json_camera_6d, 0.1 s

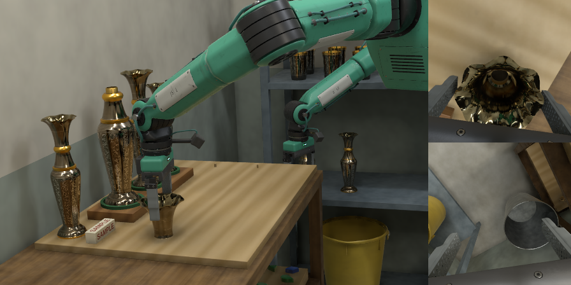R 278 107 2208, 6 97 24, -67 22 -71, 110. L -117 139 1498, 6 97 24, -16 25 -96, 110. Base. Camera 1394, -6 -97 -24
{"right": {"position": [0.278, 0.107, 2.208], "rotation": [0.739, 0.118, -0.663, -0.671, 0.215, -0.709], "gripper": 0.110}, "left": {"position": [-0.117, 0.139, 1.498], "rotation": [0.985, -0.019, -0.170, -0.161, 0.247, -0.956], "gripper": 0.110}, "base": [0.000, 0.000, 0.000]}

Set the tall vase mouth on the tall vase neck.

{"right": {"position": [0.279, 0.107, 2.208], "rotation": [0.739, 0.118, -0.663, -0.671, 0.215, -0.709], "gripper": 0.110}, "left": {"position": [-0.116, 0.143, 1.499], "rotation": [0.985, -0.017, -0.170, -0.160, 0.247, -0.956], "gripper": 0.110}, "base": [0.000, 0.000, 0.000]}
